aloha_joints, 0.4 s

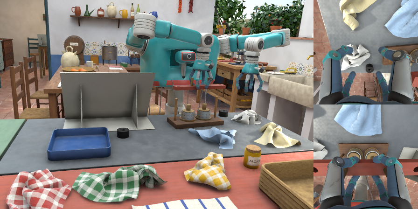R joints 101 33 -82 109 -78 80 49, 352 -28 208, 0 0 -100, -69 -72 0, 47, tips 0 -30 122, 31 0 122, 0 30 122, -31 0 122. L joints 88 64 -79 118 -82 82 21, 401 217 197, 0 1 -100, 65 -76 0, 79, tips 0 47 123, 46 0 123, 0 -46 123, -47 0 124. Torso joints 475. Base. Camera 1489 -644 452, -91 32 -26, 32 95 4
[1.536, 1.118, -1.386, 2.051, -1.438, 1.439, 0.373, 0.63, 0.000, 0.047, 0.123, 0.046, 0.000, 0.123, 0.000, -0.046, 0.123, -0.047, 0.000, 0.124, 1.766, 0.579, -1.438, 1.901, -1.369, 1.388, 0.847, 0.37, 0.000, -0.030, 0.122, 0.031, 0.000, 0.122, 0.000, 0.030, 0.122, -0.031, 0.000, 0.122, 0.475, 0.000, 0.000, 0.000]

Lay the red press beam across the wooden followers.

[1.538, 1.120, -1.385, 2.051, -1.435, 1.440, 0.372, 0.63, 0.000, 0.046, 0.123, 0.046, 0.000, 0.123, 0.000, -0.047, 0.123, -0.047, 0.000, 0.124, 1.805, 0.550, -1.444, 1.989, -1.357, 1.354, 0.967, 0.26, 0.000, -0.009, 0.113, 0.001, 0.000, 0.108, 0.000, 0.001, 0.108, -0.001, 0.000, 0.108, 0.474, 0.000, 0.000, 0.000]
